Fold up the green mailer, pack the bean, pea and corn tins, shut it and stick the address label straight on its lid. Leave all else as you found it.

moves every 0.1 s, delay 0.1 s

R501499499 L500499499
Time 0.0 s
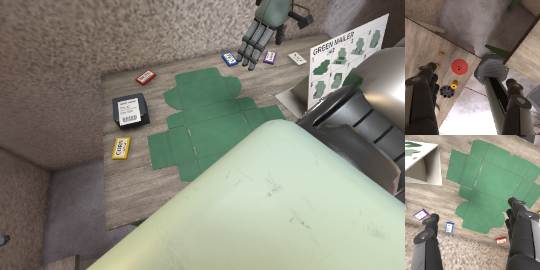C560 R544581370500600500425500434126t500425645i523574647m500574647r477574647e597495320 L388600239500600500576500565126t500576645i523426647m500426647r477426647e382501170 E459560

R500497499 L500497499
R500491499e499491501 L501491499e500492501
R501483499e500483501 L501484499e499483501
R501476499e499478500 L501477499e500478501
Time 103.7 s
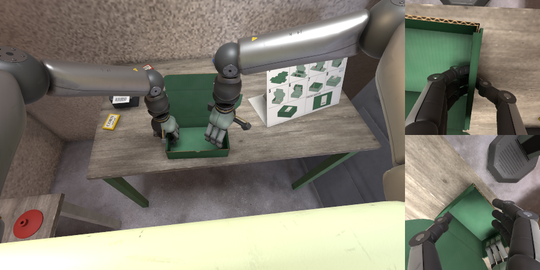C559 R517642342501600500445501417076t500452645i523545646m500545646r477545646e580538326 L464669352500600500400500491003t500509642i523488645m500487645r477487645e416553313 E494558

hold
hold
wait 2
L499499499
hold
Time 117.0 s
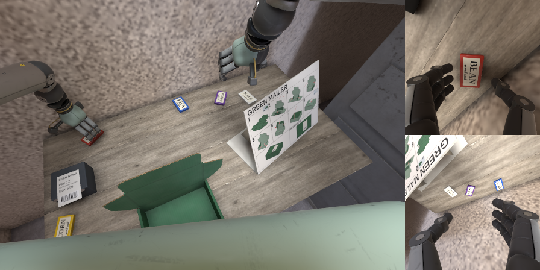C559 R528593368491591541401494489076t500452645i523546646m500546646r477546646e602516312 L376670361500600499414500551071t500545645i523456647m500456646r477456647e387559297 E494558

L501516499t500499500i500501500m500501500r500501500
L501512499t500494500i500503500m500503500r500503500
Lt500501500i500501500m500500501r500501500
Lm500500501r500501500
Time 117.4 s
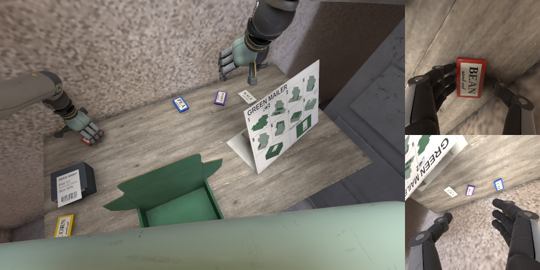C559 R528593368491591541401494489076t500452645i523546646m500546646r477546646e602516312 L376676361500600500414500551065t500542645i523458647m500458647r477458647e389563298 E494558

Lt500499500i500502500m500502500r500502500
Lt500495500i500505500m500505499r500505500
L501499498t500495500
Lt500495500i500505500m500505500r500505500
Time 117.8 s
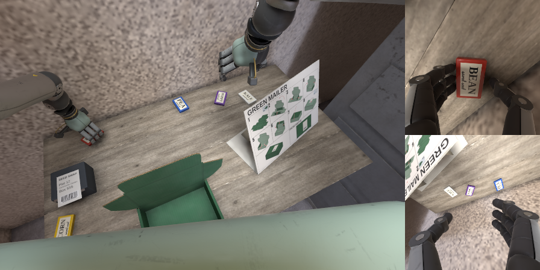C559 R528593368491591541401494489076t500452645i523546646m500546646r477546646e602516312 L376676361500600500414500551060t500539645i523462647m500462646r477462647e389563298 E494558

Lt500495500i500505500m500505500r500505500
Lt500495500i500505500m500505500r500505500
Lt500495500i500505500m500505500r500505500
Lt500499500i500505500m500505500r500505500
Lt500497500i500501500m500501500r500501500
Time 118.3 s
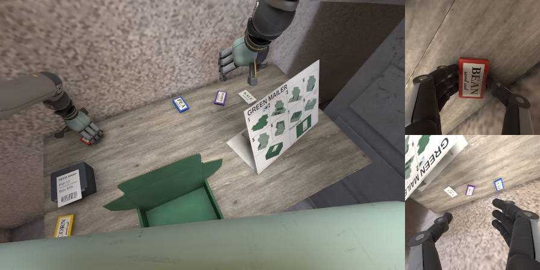C559 R528593368491591541401494489076t500452645i523546646m500546646r477546646e602516312 L376676361500600500414500551051t500536645i523467647m500467647r477467647e389563298 E494558

Lt500492498i500503499m500502499r500503499
Lt500486497i500504499m500504499r500505499
Lt500485497i500506499m500506499r500506499
Li500507499m500507499r500507499
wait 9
L501498498
hold
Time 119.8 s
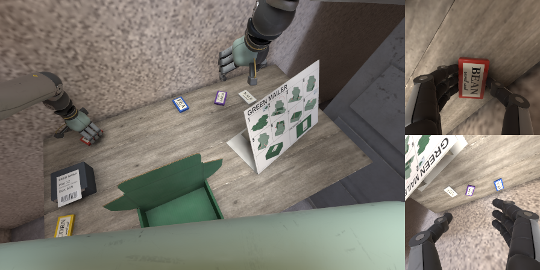C559 R528593368491591541401494489076t500452645i523546646m500546646r477546646e602516312 L376676361500600500414500551049t500534645i523467646m500467646r477467647e389563298 E494558

hold
L501498498
hold
R505499499 L501496498
R524499503500503499500 L501483498
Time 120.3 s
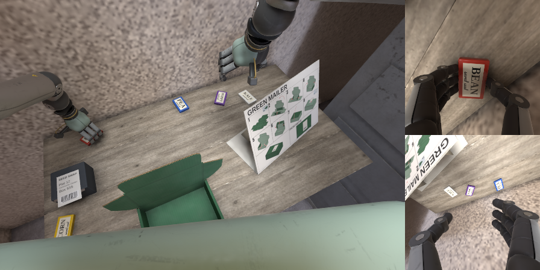C559 R529593368491591541401494489076t500452645i523546646m500546646r477546646e602516311 L376676361500600500414500551049t500534645i523467646m500467646r477467647e389562298 E494558

R544499507500505498500 L501469499
R554500508500506498500e526505483 L502462499
R555500508500507498500e523497480 L503462498
R554499509500507498500e520498481 L502462498
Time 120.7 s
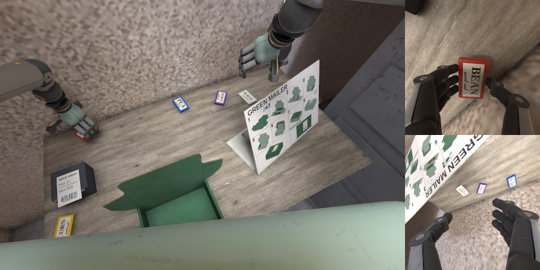C559 R550594372497591541400497498076t500452645i523546646m500546646r477546646e613517304 L376661361500600500414500551049t500534645i523467646m500467646r477467647e382552295 E494558

R554498509500506497500e520504483 L504463498
R552499508500506497500e518507485 L520464499503495498500
R554500509500507497500e516507486 L537462499506490497500e484479484
R553499508500507498500e514506487 L545462497507489497500e488482484
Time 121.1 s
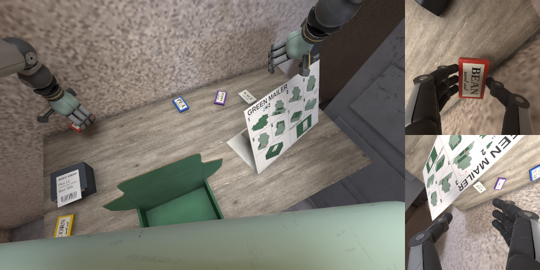C559 R570593376503591541400500507076t500452645i523546646m500546646r477546646e620518297 L382647361501600504411499546049t500534645i523467646m500467646r477467647e378545291 E494558

R554499508500507498500 L548461498508489497500e490485487
R554500509500506497500 L548461498508488497500
R550500509500506497500 L546462499507488497500
R531499505 L546462500507488497500
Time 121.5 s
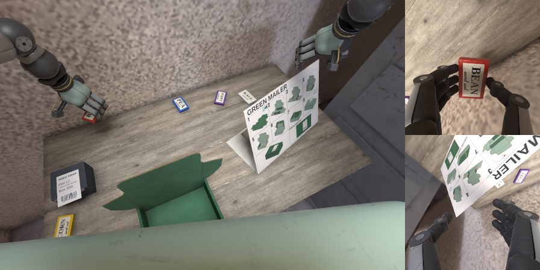C558 R596593381510591540402504517076t500452645i523546646m500546646r477546646e627522291 L405628361503598517404498528049t500534645i523467646m500467646r477467647e372536283 E494558

R509499500 L546463499508489497500
L546462498508489496500e506487505
L545461498507488496500e510483509
L546461499507488497500e515483514
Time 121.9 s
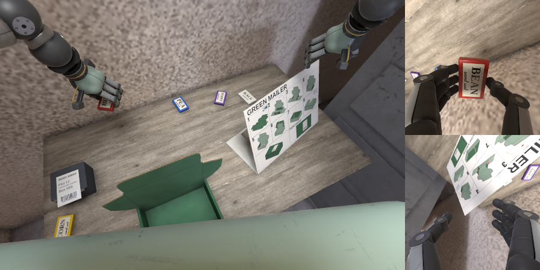C558 R599593381511591540402504518076t500452645i523546646m500546646r477546646e627523290 L425611361504595530401501510049t500534645i523467646m500467646r477467647e374531284 E494558

L547462499508488497500e519477515
L547462499508489497500e524467514
L544464499507489497500e527463513
L526478498504493498500e519477509
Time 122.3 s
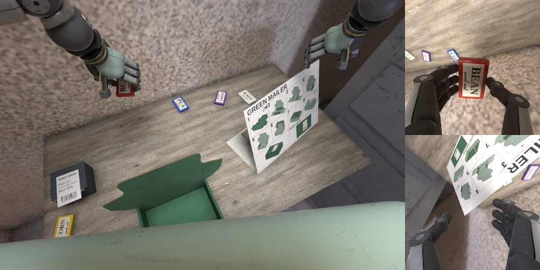C559 R599593381511591540402504518076t500452645i523546646m500546646r477546646e627523290 L445595361501591541400505493049t500534645i523467646m500467646r477467647e383517290 E494558

hold
hold
hold
hold
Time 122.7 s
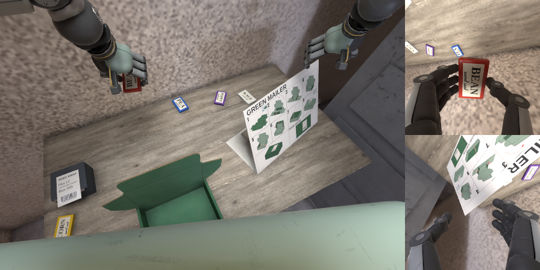C558 R599594381511591540402504518076t500452645i523546646m500546646r477546646e627523290 L447594361501591542401505491049t500534645i523467646m500467646r477467647e385516291 E494558

hold
B500500503
B500500511
B500500524
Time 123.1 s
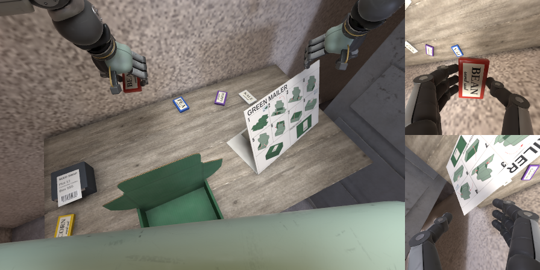C558 R599594381511591540402504518076t500452645i523546646m500546646r477546646e627523290 L447593361501591542400505491049t500534645i523467646m500467646r477467647e384516291 E494558

B500500537
B501500548
B501501557
B501501563
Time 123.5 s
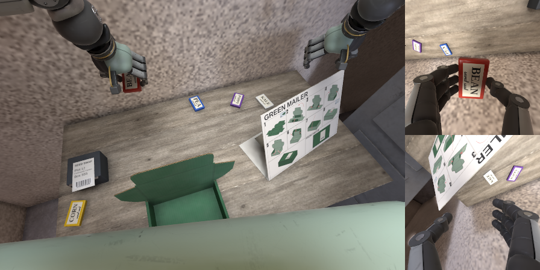C558 R598594381511591540402504518076t500452645i523546646m500546646r477546646e627523290 L447594361501591542401505491049t500534645i523467646m500467646r477467647e384516291 E494558

B501501571
B501500574
B500500575
B500501573
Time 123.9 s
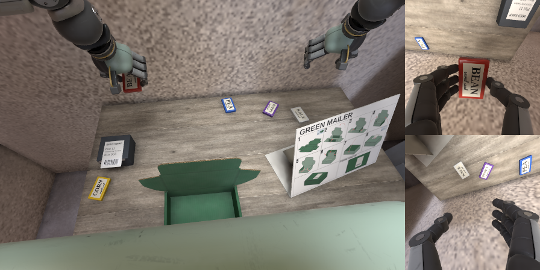C559 R599594381511591540402504518076t500452645i523546646m500546646r477546646e627523290 L447594360501591542401505491049t500534645i523467647m500467646r477467647e385516290 E494558

B501501572
B501500566
L500499499 B501500559
B501501548
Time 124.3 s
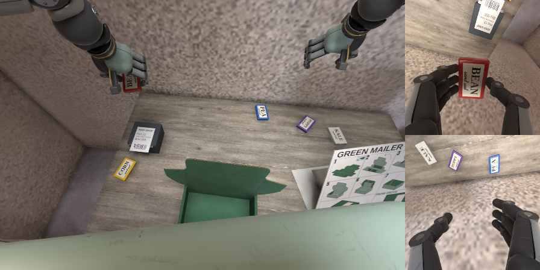C559 R599594381511591540402504518076t500452645i523546646m500546646r477546646e629523287 L447594361501591542401505492049t500534645i523467646m500467646r477467647e387516293 E494558

B501501537
B500500527
B500500515
hold
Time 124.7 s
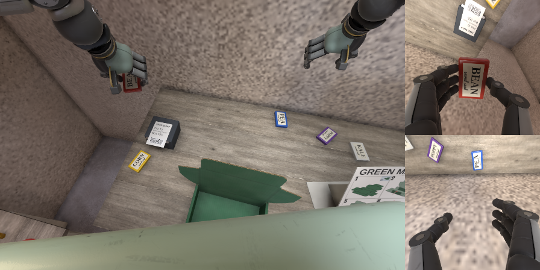C559 R599594381512591540402504518076t500452645i523546646m500546646r477546646e627523290 L447594360501591542401506492049t500534645i523467646m500467646r477467647e385516291 E494558

hold
hold
hold
hold
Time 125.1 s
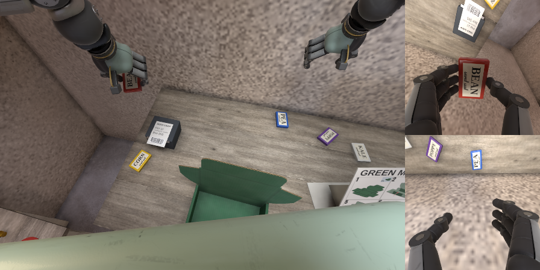C558 R599594381511591540402504518076t500452645i523546646m500546646r477546646e627523290 L447593361501591542401505491049t500534645i523467646m500467646r477467647e385516291 E494558

hold
R498521499496500501500
R496544500491500502500
R496552502489499503500
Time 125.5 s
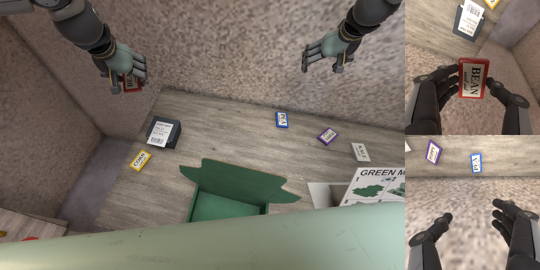C558 R598603382510594534402504518076t500452645i523546646m500546646r477546646e625525294 L447593361501591542401505491049t500534645i523467646m500467646r477467647e385516291 E494558

R496551502489499503500e483513524
R496550500490500503500e481515525
R495550499490499503500e479517525
R495551499490499503500
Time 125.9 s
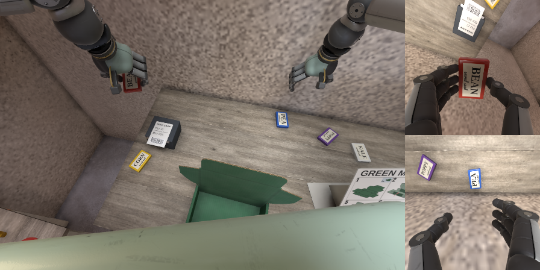C559 R596624382505598519401502517076t500452645i523546646m500546646r477546646e620530301 L447594360501591542401505491049t500534645i523467646m500467646r477467647e385516291 E494558

R496550501490499503500
R496552501490500503500
R496546501491500502500
R497528499494499501500
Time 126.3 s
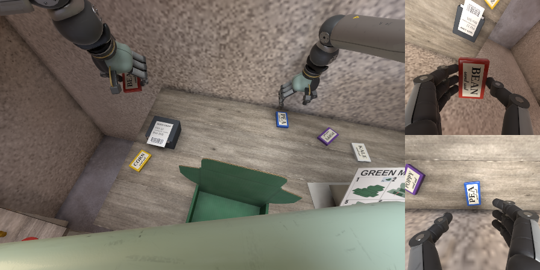C559 R595650382501600501401500516076t500452645i523546646m500546646r477546646e605544315 L447593360501591542401505491049t500534645i523467646m500467646r477467647e385515290 E494558

R498507499
hold
hold
hold
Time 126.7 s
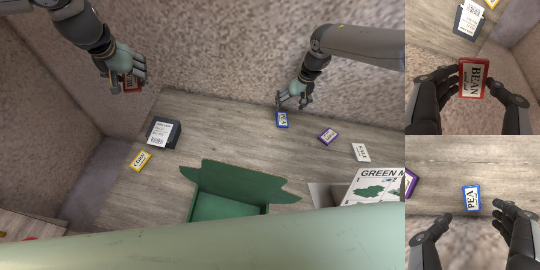C559 R594652382500600500401500515076t500452645i523546646m500546646r477546646e603546316 L447593360501591542401505491049t500534645i523467646m500467646r477467647e385515290 E494558

hold
hold
R498499499
hold
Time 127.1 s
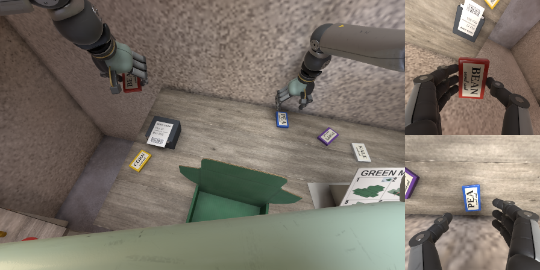C559 R594652383500600500401500515076t500452645i523546646m500546646r477546646e603546316 L447593360501591542401505491049t500534645i523467646m500467646r477467647e385515290 E494558

hold
hold
hold
R500516498t500501500i500499500m500499500r500499500
R500533497500499500500t500505500i500497500m500497500r500497500
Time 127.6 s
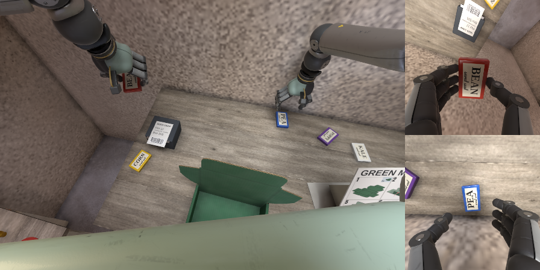C559 R594652383500600500401500515076t500452645i523546646m500546646r477546646e603546316 L447593360501591542401505491049t500534645i523467646m500467646r477467647e385515291 E494558

R500537497500498500500t500503500i500498500m500498500r500498500
R499532498501498500500t500504500i500498500m500498500r500498500
R499524498t500501500
R500519498t500502500i500498500m500498500r500498500
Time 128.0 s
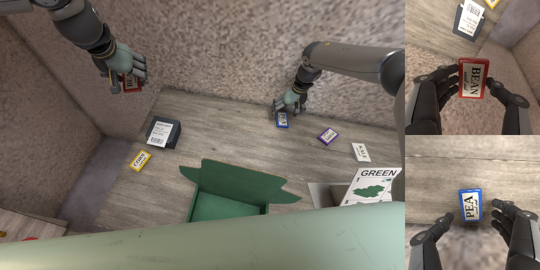C559 R594668382500600500401500513071t500455645i523544646m500544646r477544646e598557318 L447593360501591542401505491049t500534645i523467646m500467646r477467647e385515290 E494558

R499516498t500507500i500496500m500496500r500496500
R500515498t500501500i500499500m500499500r500499500
R500508499m500499500
hold
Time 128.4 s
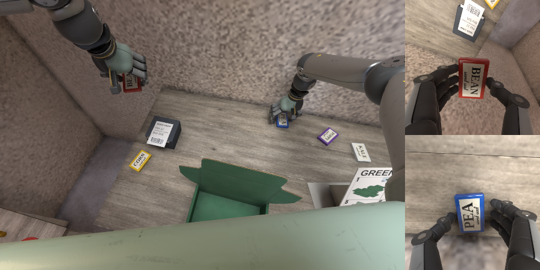C559 R594675382500600500401500513065t500458645i523541646m500542646r477541646e596561318 L447593360501591542401505491049t500534645i523467646m500467646r477467647e385515291 E494558

hold
Rt500502500i500498500m500498500r500498500
Rt500505500i500495500m500495500r500495500
hold
Rt500505500i500495500m500495500r500495500
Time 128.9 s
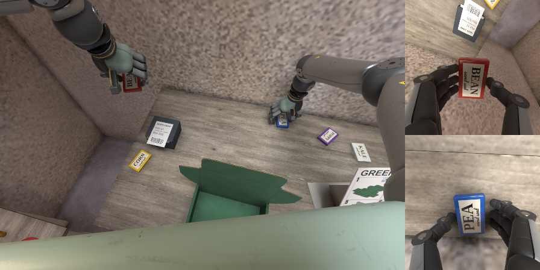C559 R594676382500600500401500513062t500459645i523539646m500539646r477540646e595562318 L447593360501591542401505491049t500534645i523467646m500467646r477467647e385515291 E494558

Rt500505500i500495500m500495500r500495500
R499499498t500505500i500495500m500495500r500495500
Rt500505500i500495500m500495500r500495500
Rt500505500i500495500m500495500r500495500
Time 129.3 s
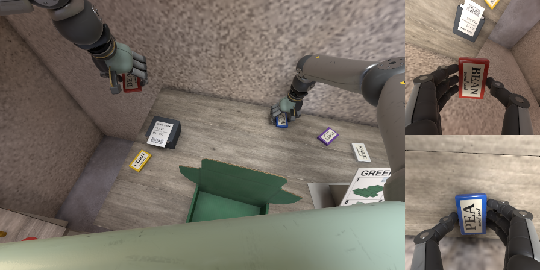C559 R594676382500600500401500513053t500464645i523535646m500534646r477534646e595562318 L447593360501591542401505491049t500534645i523467646m500467646r477467647e385515291 E494558

Rt500500499i500495500m500501500r500495500
Rt500503499i500499500m500499500r500499500
Rt500509498i500497499m500497499r500498499
Rt500515497i500495499m500493499r500496499
Rt500515497i500494499r500494499
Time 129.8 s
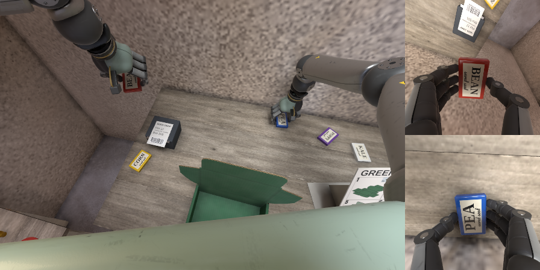C559 R594676382500600500401500513050t500465644i523533646m500533646r477533646e595562318 L447593360501591542401505491049t500534645i523467646m500467646r477467647e385515291 E494558

Ri500493499m500493499r500493499
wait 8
R500499498
hold
hold
R500483498 L520499493500500498500
R500468498 L540499487499499495500
R500462499 L548498484499499494500
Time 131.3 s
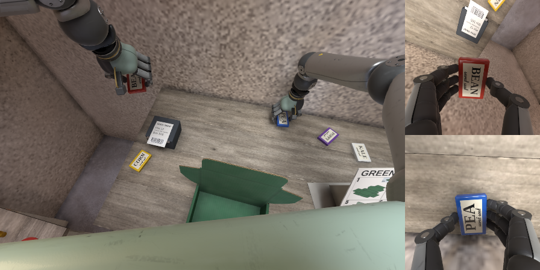C559 R594669382500600501401500513049t500466644i523533646m500533646r477533646e600557317 L456593358504591541401509491049t500534645i523467647m500467646r477467647e389515293 E494558

R500463498 L548498485499499495500e524496517
R500462499 L547498485499499495500e527495517
R496463498 L545499485499499494500e525498515
R480462494503498500500 L545499485499499494500e526500515
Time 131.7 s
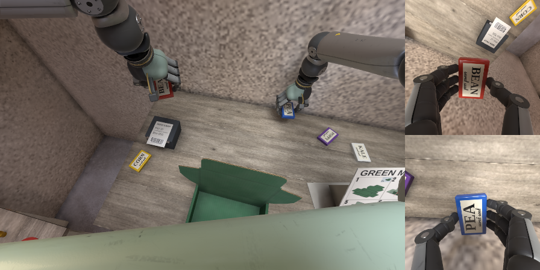C559 R594655382500600501401500513049t500466644i523533646m500533646r477533646e603550316 L474593352510591540402515489049t500534645i523467647m500467646r477467647e397514299 E494558

R464461490506497501500 L542499486499500494500e527501514
R458461488507496501500 L525499491
R458462489508496501500 L506498496
R456462490508496501500
